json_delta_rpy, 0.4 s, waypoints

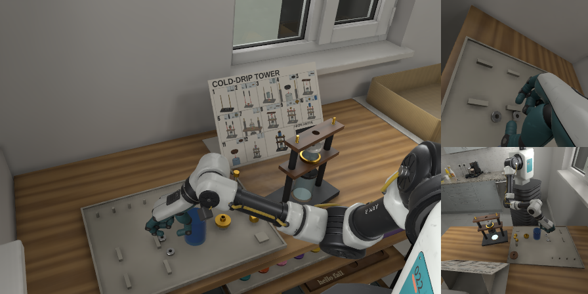R 482 -334 69, 0 0 -100, 97 26 0, 18, tips 17 23 106, 17 69 108, 6 44 74, -10 40 65, -21 39 60. Base. Camera 248 269 825, 15 -79 -60, -98 -21 4

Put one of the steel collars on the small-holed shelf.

{"arm": {"position": {"x": 1.6, "y": 2.5, "z": -65.6}, "rotation": {"roll": 0.0, "pitch": -0.1, "yaw": 2.8}, "thumb": {"thumb_x": 0.1, "thumb_y": 0.8, "thumb_z": 0.1}, "index": {"index_x": -0.1, "index_y": 1.2, "index_z": 0.0}, "middle": {"middle_x": 0.0, "middle_y": 0.1, "middle_z": 0.9}, "ring": {"ring_x": -0.1, "ring_y": 0.0, "ring_z": 0.1}, "little": {"little_x": 0.3, "little_y": 0.0, "little_z": 0.0}}, "base": {"forward": -0.1, "left": 0.0, "turn_left": 0.0}}
